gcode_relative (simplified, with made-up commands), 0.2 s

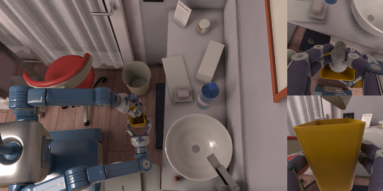R 654 139 82, -4 100 1, 100 4 -1, 63, tips 0 -43 145, 12 37 146, -12 36 146. L 668 167 199, 59 -1 -81, 11 -99 10, 12, tips 0 19 145, 12 -11 146, -12 -10 146. Camera 746 -169 1416, -4 31 -95, 100 -6 -6

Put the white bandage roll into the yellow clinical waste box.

T1 G91 G1 X0.0 Y0.0 Z0.0 A0.0 B0.0 C0.0 S47.8
T2 G91 G1 X-11.7 Y-16.1 Z-0.9 A2.0 B1.2 C-0.9 S0.2
